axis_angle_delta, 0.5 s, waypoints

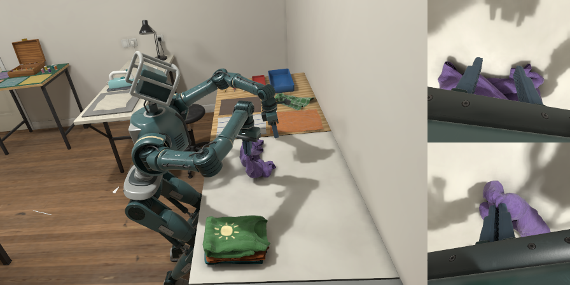R 436 -138 156, -3 1 -100, -89 46 3, 3. L 570 34 141, 15 0 -99, 0 -100 0, 51. Base. Camera 472 -1349 950, -12 85 -51, 99 6 -14

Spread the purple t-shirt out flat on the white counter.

right position: -3.0 -0.4 1.4; rotation: 0.03 0.07 1.00 20.7; gripper: 0.5
left position: 0.0 0.0 0.0
base: 0.0 0.0 0.0
